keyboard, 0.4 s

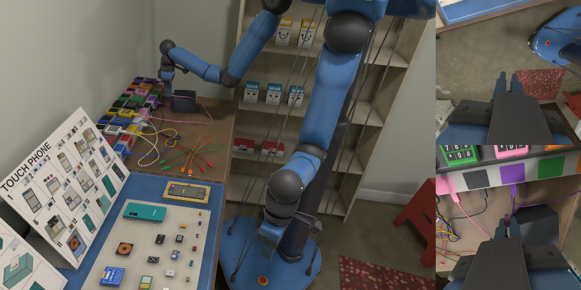R -188 687 1456, 0 100 0, 7 0 100, 11. L 186 679 543, 0 100 0, 49 0 87, 13. Base. Camera 792, 4 55 83, 100 -8 0

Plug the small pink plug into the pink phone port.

R> a61 f10 w25 e2 x11
